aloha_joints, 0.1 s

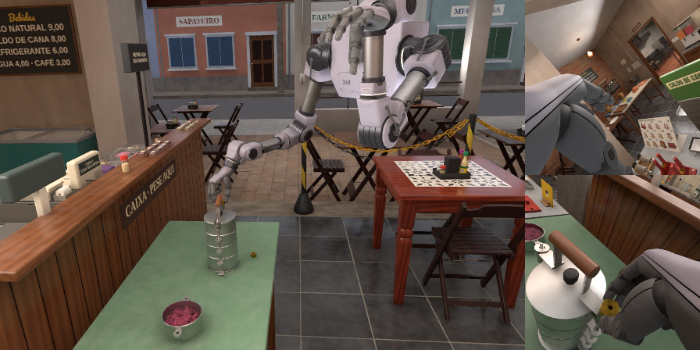R joints -9 23 96 22 -48 27, 450 -384 1024, 8 27 -96, 95 -32 -1, 18, tips 14 32 124, 22 65 125, 5 64 125, -11 40 65, -27 38 58. L joints 52 3 126 0 -106 0, 566 291 1588, 57 5 -82, -82 -2 -57, 96, tips 15 12 123, 26 -105 124, 5 -106 125, -16 -106 122, -40 -102 103. Torso joints 748. Base. Camera 1230 826 1601, -60 -73 -31, -77 64 -3
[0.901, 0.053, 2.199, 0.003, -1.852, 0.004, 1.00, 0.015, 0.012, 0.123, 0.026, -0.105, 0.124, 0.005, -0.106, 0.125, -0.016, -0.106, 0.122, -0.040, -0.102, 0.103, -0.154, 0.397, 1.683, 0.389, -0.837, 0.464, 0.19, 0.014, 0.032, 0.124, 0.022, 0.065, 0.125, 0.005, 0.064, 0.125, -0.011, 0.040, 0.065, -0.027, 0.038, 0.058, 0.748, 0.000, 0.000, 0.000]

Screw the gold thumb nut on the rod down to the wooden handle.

[0.901, 0.052, 2.199, 0.002, -1.852, 0.003, 1.00, 0.015, 0.012, 0.123, 0.026, -0.105, 0.124, 0.005, -0.106, 0.125, -0.016, -0.106, 0.122, -0.040, -0.102, 0.103, -0.154, 0.230, 1.665, -0.123, -0.896, 1.017, 0.02, 0.017, 0.051, 0.116, 0.021, 0.051, 0.121, 0.005, 0.053, 0.121, -0.011, 0.040, 0.062, -0.027, 0.038, 0.056, 0.748, 0.000, 0.000, 0.000]
